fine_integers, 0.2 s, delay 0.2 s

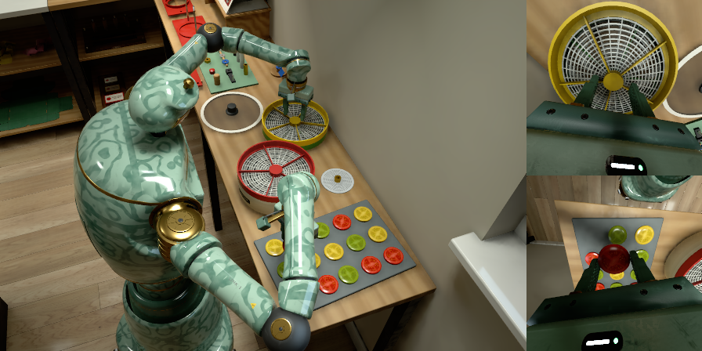R 350 -273 163, 0 1 -100, -30 95 0, 54. L 575 274 83, 0 -1 -100, -68 73 0, 54. Base. Camera 77 -827 1107, 22 63 -75, 94 -33 0
34974,-27283,16327,-4802,31015,79,5365,57515,27430,8333,11502,-29175,103,5429,0,0,0

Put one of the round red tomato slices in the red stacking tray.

34801,-17524,15127,-4851,31010,230,5335,57662,27712,8275,11476,-29233,136,5429,19,-2,1
